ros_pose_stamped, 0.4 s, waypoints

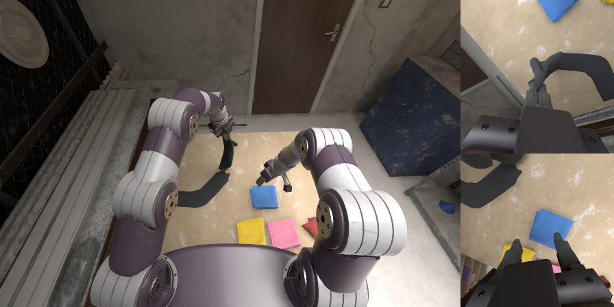R 469 -156 1015, 16 23 -96, 54 -83 -11, 60. L 606 17 1150, 19 -18 -97, -64 72 -26, 5. Base. Head 0 52. Camera 19 -1 1783, 62 0 -79, 0 -100 0
right_pose: {position: {x: 0.4694, y: -0.1558, z: 1.0150}, orientation: {x: -0.951, y: -0.275, z: -0.109, w: 0.091}}
right_gripper: {position: 0.0603}
left_pose: {position: {x: 0.6058, y: 0.0169, z: 1.1505}, orientation: {x: -0.356, y: 0.925, z: -0.118, w: 0.060}}
left_gripper: {position: 0.0049}
base: {forward: 0.0000, left: 0.0000, turn_left: 0.000}
head: {pan: -0.001, tilt: 0.906}

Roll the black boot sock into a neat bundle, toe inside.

right_pose: {position: {x: 0.4911, y: -0.1120, z: 0.9908}, orientation: {x: -0.929, y: -0.338, z: -0.127, w: 0.080}}
left_pose: {position: {x: 0.6082, y: 0.0048, z: 1.1618}, orientation: {x: -0.378, y: 0.916, z: -0.118, w: 0.070}}
left_gripper: {position: 0.0067}
